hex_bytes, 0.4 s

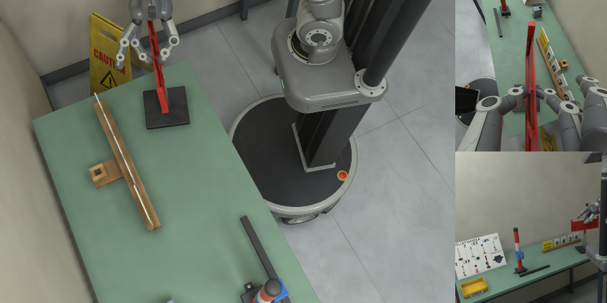R -172 1023 722, 3 79 -61, -99 -5 -12, 4, tips 0 -14 175, 30 94 176, 0 13 177, -30 95 176. Base. Camera 1310, 2 92 40, 100 -2 0

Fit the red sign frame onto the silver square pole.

7CF7EB85D78E7F4824FFF800800800800800800800800800800800800800800800
